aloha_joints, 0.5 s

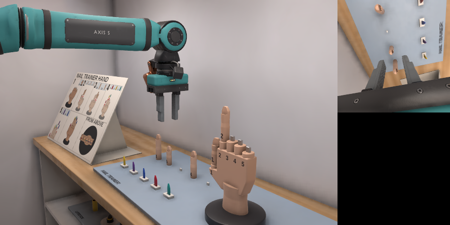R joints -29 -8 101 1 87 -94, 509 252 166, -2 2 -100, -84 -54 0, 36. Camera 525 -694 363, -1 98 -19, 100 1 -2
[-0.504, -0.136, 1.760, 0.021, 1.522, -1.636, 0.33]

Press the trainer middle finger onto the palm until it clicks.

[-0.639, -0.117, 1.830, 0.031, 1.426, -1.505, 0.33]
